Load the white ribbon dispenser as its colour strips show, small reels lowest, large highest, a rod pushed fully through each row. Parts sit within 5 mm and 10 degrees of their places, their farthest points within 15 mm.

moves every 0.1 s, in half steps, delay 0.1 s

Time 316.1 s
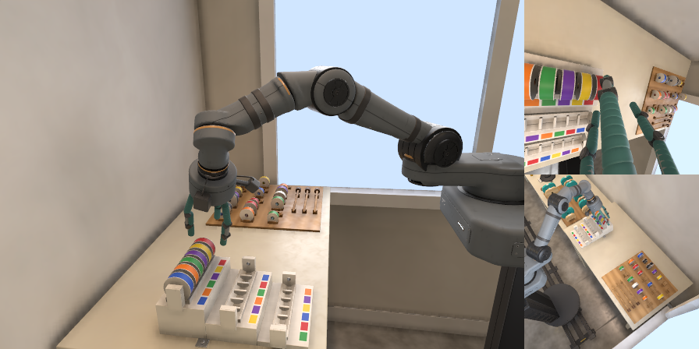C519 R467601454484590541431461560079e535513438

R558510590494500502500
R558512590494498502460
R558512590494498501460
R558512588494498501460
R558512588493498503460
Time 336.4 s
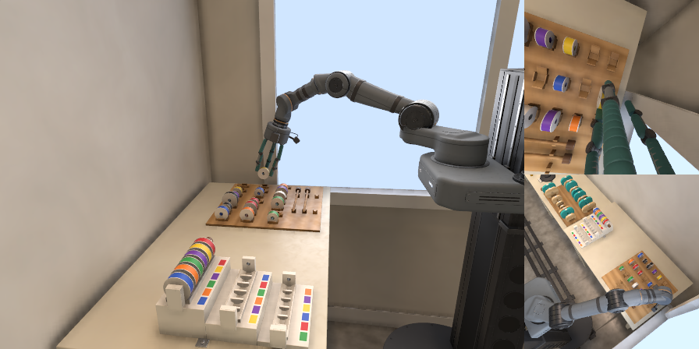C519 R501616615468594506429471565056e569529579

R497474401500500496500
R495484393498500496500
R498490394498500494500
R497494392
R495496393498500494500
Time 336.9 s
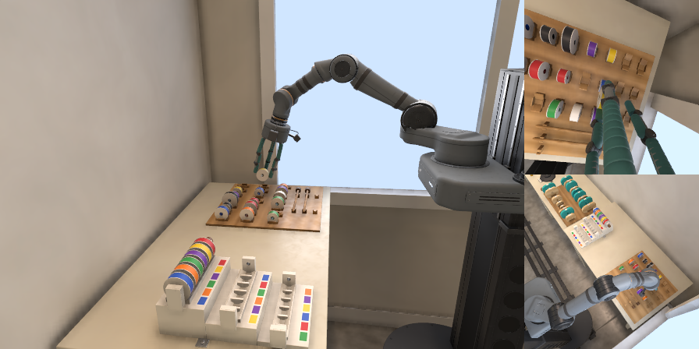C519 R499610585471596506429474565056e569513561

R495494393499500494500
R495494393499500494500e493486442
R495494393498498494500
R498494394498500494500
R495494393498500494500
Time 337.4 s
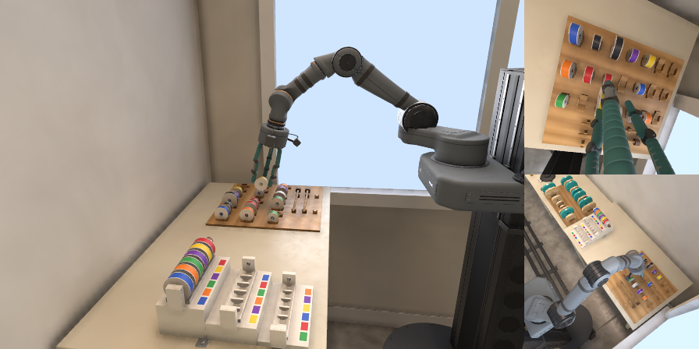C519 R498609556476597505427478565056e566508545

R495494391
R495494393499500494500
R498494394
R495494393498498494500
R495494393498498494500
